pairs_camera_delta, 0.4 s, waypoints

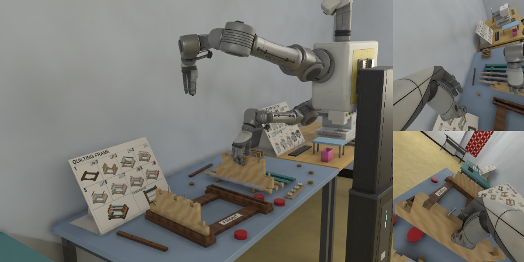R 226 148 1860, 4 97 22, -69 19 -70, 13, tips 16 34 134, 25 62 136, 6 64 136, -11 63 131. L -16 -175 1707, 4 97 22, 8 22 -97, 32, tips 15 -27 134, 25 -75 136, 6 -74 135, -12 -75 132. Base. Camera 739, -3 -97 -22

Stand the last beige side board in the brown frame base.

R: position x=-33 y=+21 z=-67 rotation rx=+0.1 ry=+0.2 rz=+0.3 grip=-13 thumb thumb_x=+2 thumb_y=+19 thumb_z=-6 index index_x=-1 index_y=-12 index_z=-4 middle middle_x=+0 middle_y=-2 middle_z=-1 ring ring_x=+0 ring_y=-4 ring_z=-1 | L: position x=+0 y=+0 z=+0 rotation rx=+0.0 ry=-0.1 rz=+0.4 thumb thumb_x=+0 thumb_y=+1 thumb_z=+0 index index_x=+0 index_y=+0 index_z=+0 middle middle_x=+0 middle_y=+1 middle_z=+0 ring ring_x=+0 ring_y=+0 ring_z=+0 | base forward=-1 left=+0 turn_left=+0.0
